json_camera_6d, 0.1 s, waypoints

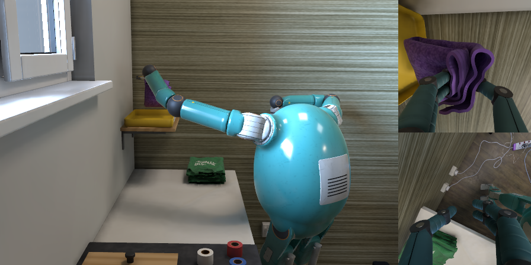R 411 66 2130, -1 98 21, 56 18 -81, 29, tips 0 -24 145, 12 22 147, -12 22 147. L -233 -275 2077, 0 5 100, 1 -100 5, 8, tips 0 14 145, 12 -10 145, -12 -12 145. Base. Camera 702, 1 -98 -21
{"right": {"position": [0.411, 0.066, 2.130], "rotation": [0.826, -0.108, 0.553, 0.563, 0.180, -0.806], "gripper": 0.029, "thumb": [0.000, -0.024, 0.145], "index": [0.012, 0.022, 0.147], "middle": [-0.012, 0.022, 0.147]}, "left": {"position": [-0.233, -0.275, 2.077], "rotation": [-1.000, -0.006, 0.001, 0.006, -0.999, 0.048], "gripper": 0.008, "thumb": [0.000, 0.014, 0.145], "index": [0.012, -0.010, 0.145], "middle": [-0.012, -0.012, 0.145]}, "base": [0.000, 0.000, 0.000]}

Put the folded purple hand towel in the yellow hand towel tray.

{"right": {"position": [0.411, 0.065, 2.130], "rotation": [0.826, -0.107, 0.553, 0.563, 0.179, -0.806], "gripper": 0.028, "thumb": [0.000, -0.024, 0.145], "index": [0.012, 0.021, 0.147], "middle": [-0.012, 0.021, 0.147]}, "left": {"position": [-0.241, -0.264, 2.095], "rotation": [-1.000, -0.007, 0.000, 0.007, -0.998, 0.057], "gripper": 0.001, "thumb": [0.000, 0.006, 0.141], "index": [0.012, -0.005, 0.144], "middle": [-0.012, -0.007, 0.144]}, "base": [0.000, 0.000, 0.000]}
